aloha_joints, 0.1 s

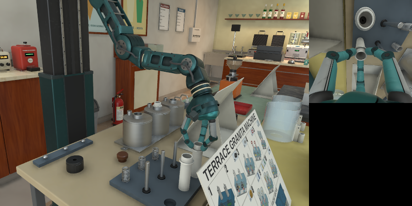R joints 3 31 58 -16 -52 -154, 611 -53 929, 0 0 -100, -92 39 0, 26, tips 0 -21 152, 19 11 152, -19 11 152. Torso joints 839. Base. Camera 834 -655 1246, -53 80 -29, 82 56 5
[0.052, 0.543, 1.011, -0.288, -0.910, -2.688, 0.18, 0.000, -0.021, 0.152, 0.019, 0.011, 0.152, -0.019, 0.011, 0.152, 0.839, 0.000, 0.000, 0.000]

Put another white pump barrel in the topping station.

[0.049, 0.502, 1.209, -0.251, -1.054, -2.743, 0.08, 0.000, -0.012, 0.148, 0.007, 0.004, 0.146, -0.008, 0.005, 0.147, 0.839, 0.000, 0.000, 0.000]
